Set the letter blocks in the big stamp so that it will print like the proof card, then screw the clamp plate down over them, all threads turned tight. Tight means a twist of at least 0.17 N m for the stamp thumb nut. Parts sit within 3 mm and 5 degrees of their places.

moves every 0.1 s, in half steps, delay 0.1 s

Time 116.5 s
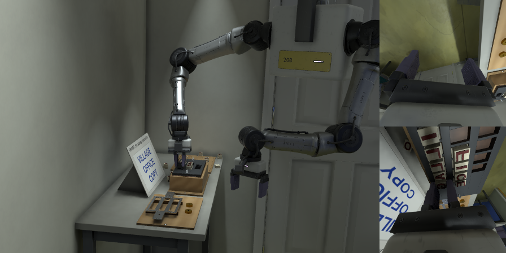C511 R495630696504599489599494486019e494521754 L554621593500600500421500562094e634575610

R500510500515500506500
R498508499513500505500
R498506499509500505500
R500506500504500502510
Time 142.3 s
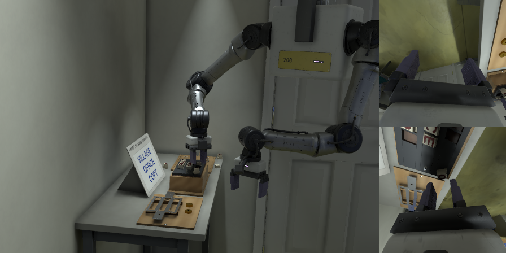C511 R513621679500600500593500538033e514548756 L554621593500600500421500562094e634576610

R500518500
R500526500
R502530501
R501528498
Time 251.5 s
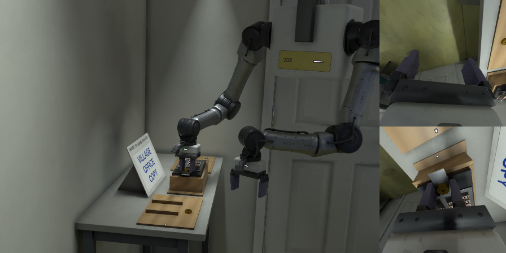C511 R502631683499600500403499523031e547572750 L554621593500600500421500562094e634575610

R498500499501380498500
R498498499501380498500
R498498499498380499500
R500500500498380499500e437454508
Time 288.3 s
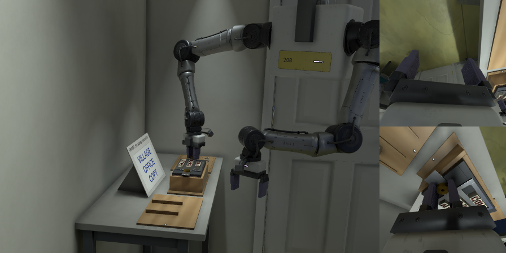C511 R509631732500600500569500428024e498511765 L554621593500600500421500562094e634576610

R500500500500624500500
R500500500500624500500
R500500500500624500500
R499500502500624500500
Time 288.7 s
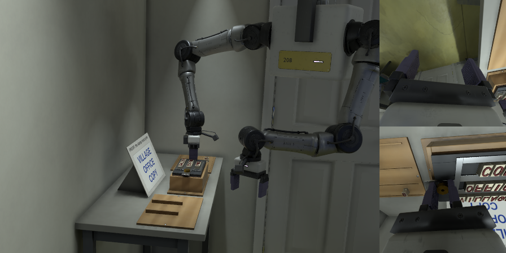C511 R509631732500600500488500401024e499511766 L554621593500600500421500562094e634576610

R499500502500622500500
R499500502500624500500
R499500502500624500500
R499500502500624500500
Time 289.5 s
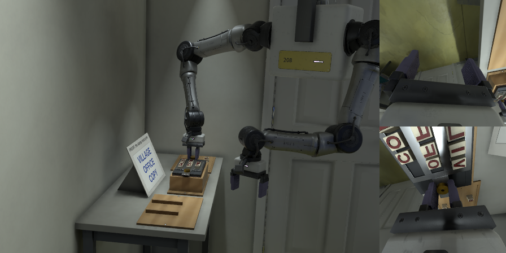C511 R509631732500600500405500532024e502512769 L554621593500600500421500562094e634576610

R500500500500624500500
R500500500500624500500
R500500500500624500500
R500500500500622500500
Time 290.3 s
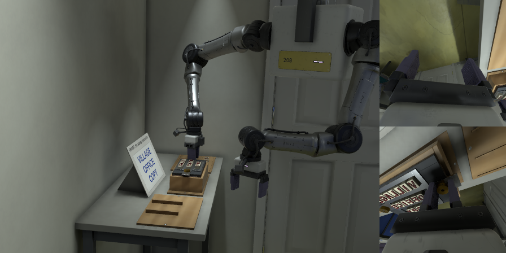C511 R509631732500600500550500586024e509516776 L554621593500600500421500562094e634576610

hold
R500500500500504500500
hold
hold
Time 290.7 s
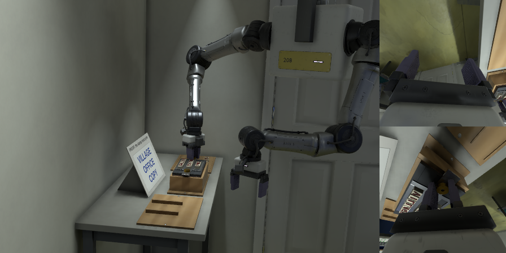C511 R509631732500600500576500565030e513518778 L554621593500600500421500562094e634576610

hold
hold
R500500500500450500500
R500500500500402500500
R498500499500378500500
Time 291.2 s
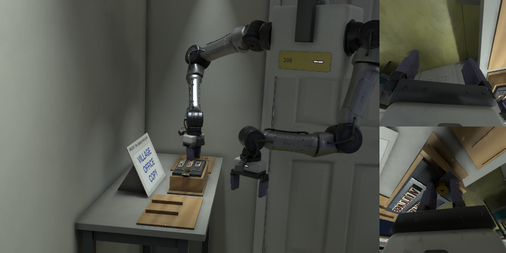C511 R509631732500600500559500581031e512517777 L554621593500600500421500562094e634576610

R500500500500376500500
R502500501500376500500
R500500500500376500500
R500500500501378498500
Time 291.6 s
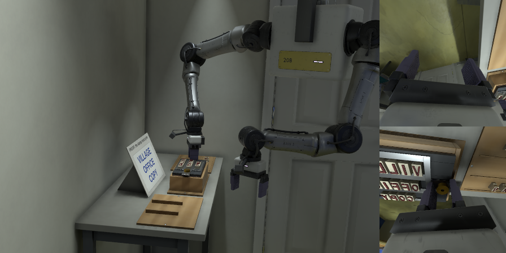C511 R509631732499600500474500597031e505514772 L554621593500600500421500562094e634576610

R499500502500378500500
R500498500500376500500
R500500500500376500500
R500500500500376500500
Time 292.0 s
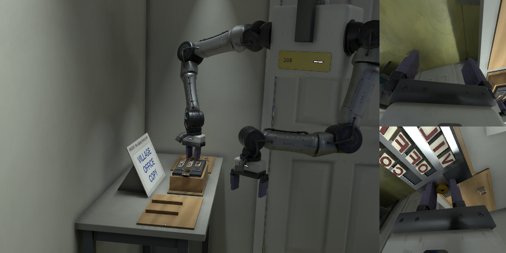C511 R509631732500600500409500541031e502513770 L554621593500600500421500562094e634576610

R500500500500376500500
R500500500500376500500
R501500498500376500500
R500500500500376500500
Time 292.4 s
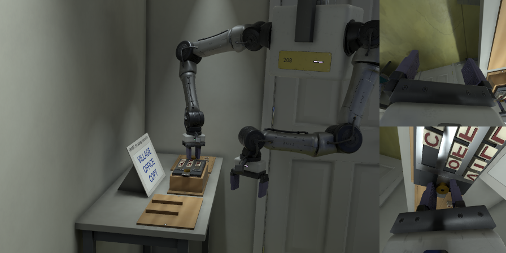C511 R509631732500600500410500456031e500512768 L554621593500600500421500562094e634576610

R500500500500376500500
R500500500500378500500
R500500500500376500500
R500500500500376500500
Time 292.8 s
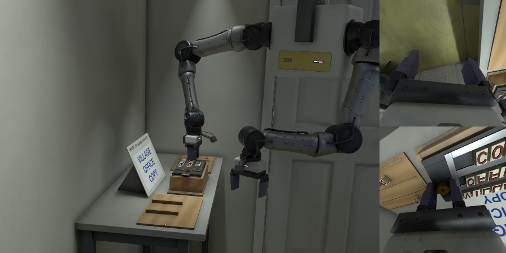C511 R509631732500600500478500402031e499512766 L554621593500600500421500562094e634576610

R500500500500376500500
R500500500500376500500
R498500499500376500500
R498500499500376500500
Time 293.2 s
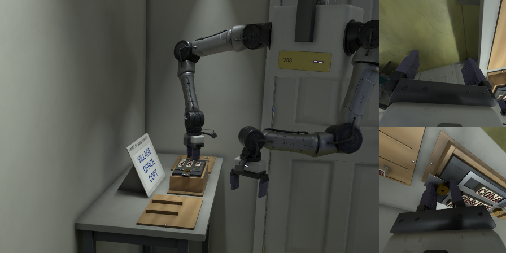C511 R509631732500600500562500422031e498511765 L554621593500600500421500562094e634576610

R500498500500394500469
R500500500500476500500
R500500500500564500500
R500500500500614500500
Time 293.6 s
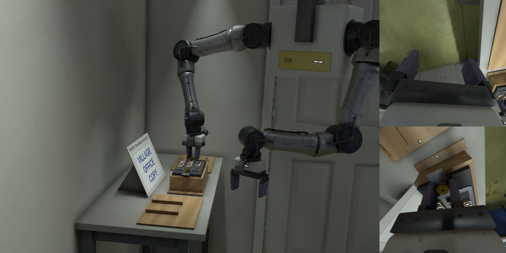C511 R509631732500600500589500455024e498511764 L554621593500600500421500562094e634576610

R500500500500624500500
R500500500500624500500
R500500500500624500500
R500500500500624500500
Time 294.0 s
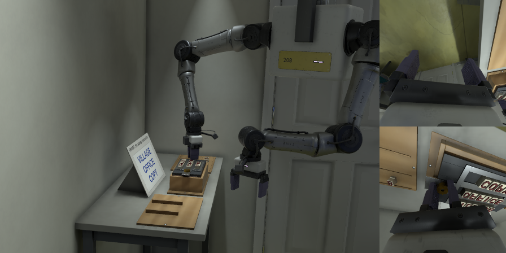C511 R509631732500600500522500402022e498511765 L554621593500600500421500562094e634576610

R500500500500622500500
R500500500500624500500
R500500500500624500500
R500500500500624500500
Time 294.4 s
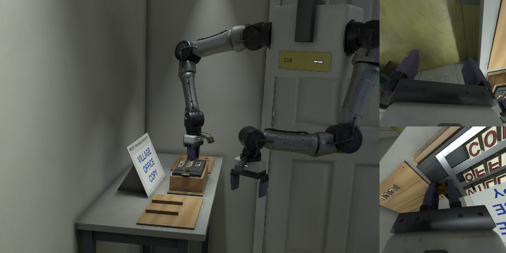C511 R509631732500600500439500421022e499512767 L554621593500600500421500562094e634576610

R500500500500624500500
R500500500500624500500
R500500500500624500500
R500500500500622500500
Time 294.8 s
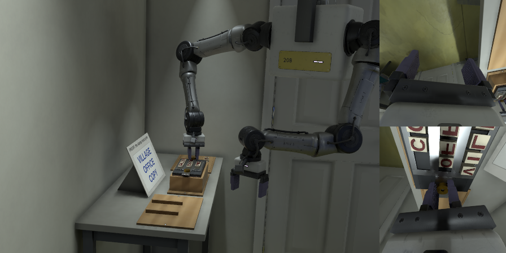C511 R509631732500600500400500498022e501512768 L554621593500600500421500562094e634576610

R500500500500624500500
R500500500500624500500
R500500500500622500500
R500500500500622500500
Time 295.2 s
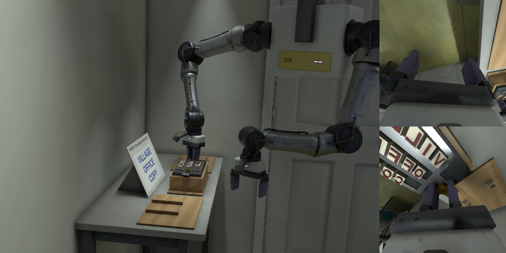C511 R509631732500600500435500576022e503513770 L554621593500600500421500562094e634576610

R500500500500624500500
R500500500500624500500
R500500500500624500500
R500500500500624500500
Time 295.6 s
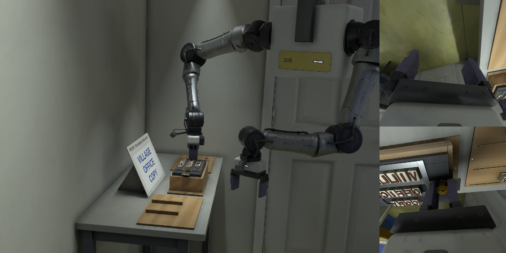C511 R509631732500600500518500598022e506515773 L554621593500600500421500562094e634576610

R500500500500622500500
R500500500500624500500
R500500500500608500510
R500500500500524500509
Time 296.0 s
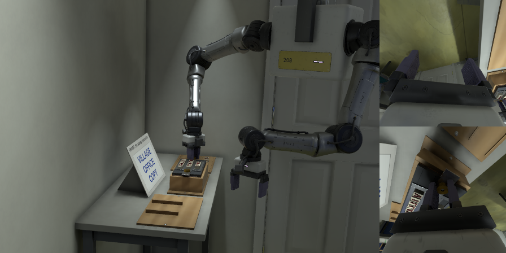C511 R509631732500600500587500549022e513518778 L554621593500600500421500562094e634576610

R500500500500434500500
R498500499500386500500
R498500499498376499500
R500500500498376499500
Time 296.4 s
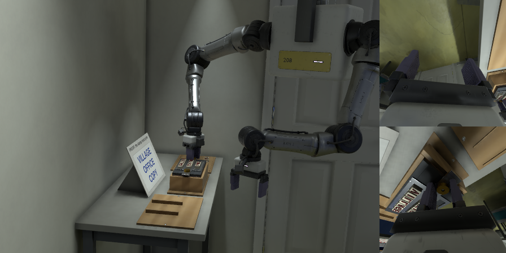C511 R509632732500600500558500581031e511517777 L554621593500600500421500562094e634576610

R499498502500376500500
R500498500500376500500
R500500500500376500500
R502500501500378500500
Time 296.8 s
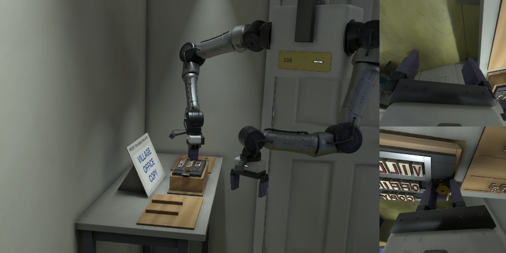C511 R509631732500600500473500596031e505514772 L554621593500600500421500562094e634576610

R500500500500376500500
R500500500500376500500
R500500500500376500500
R500500500502378501500
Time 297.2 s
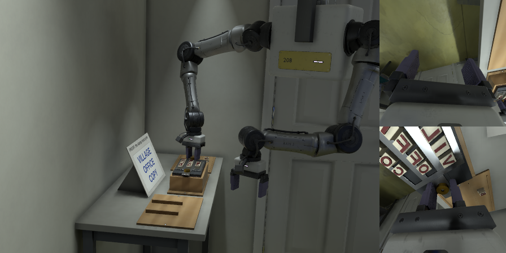C511 R509631732500600500408500540031e502513769 L554621593500600500421500562094e634576610

R500500500502378501500
R500500500500378500500
R500500500500376500500
R500500500500376500500
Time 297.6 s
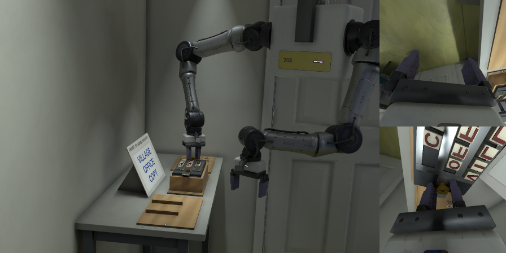C511 R509631732500600500411500455031e500512768 L554621593500600500421500562094e634576610

R500500500500376500500
R500500500500376500500
R500500500500376500500
R500500500500378500500
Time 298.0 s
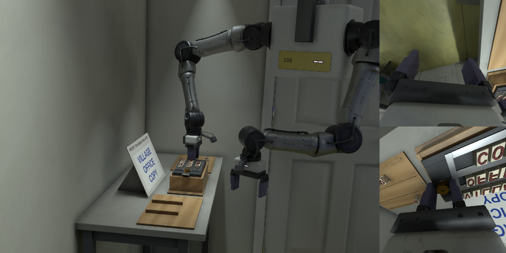C511 R509631732500600500479500402031e499512766 L554621593500600500421500562094e634576610

R500500500500378500500
R500500500500376500500
R500500500500376500500
R499500502500376500500
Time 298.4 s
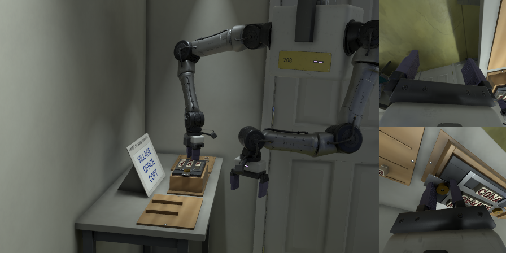C511 R509632732500600500562500422031e498511765 L554621593500600500421500562094e634576610

R499500502500384500469
R500500500500426500500
R501500498500472500500
hold
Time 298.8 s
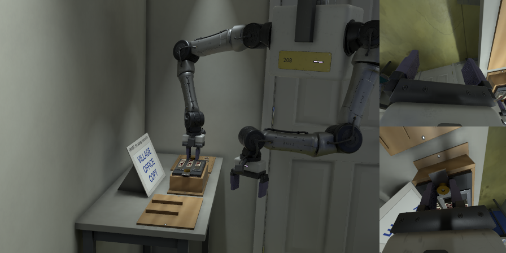C511 R509631732500600500597500476025e497511764 L554621593500600500421500562094e634576610

hold
hold
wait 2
R500500500500550500500
R500500500500598500500
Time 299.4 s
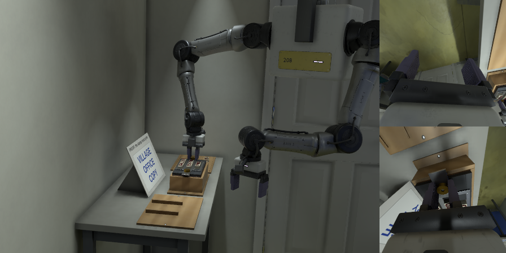C511 R509632732500600500597500476023e497511764 L554621593500600500421500562094e634576610

R500500500500622500500
R500500500500624500500
R500500500500624500500
R500500500500624500500
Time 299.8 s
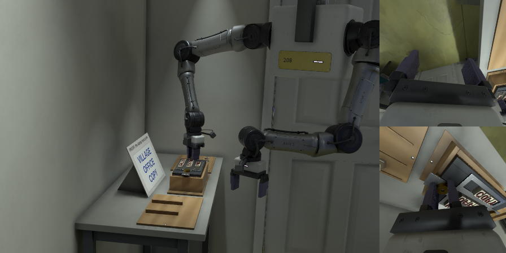C511 R509632732500600500552500415022e498511765 L554621593500600500421500562094e634576610

R500500500500624500500
R500500500500624500500
R500500500500624500500
R500500500500624500500
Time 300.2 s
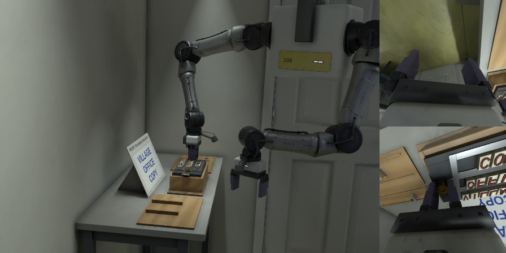C511 R509632732500600500467500406022e499512766 L554621593500600500421500562094e634576610

R500500500500624500500
R500500500500624500500
R500500500500624500500
R500500500500624500500
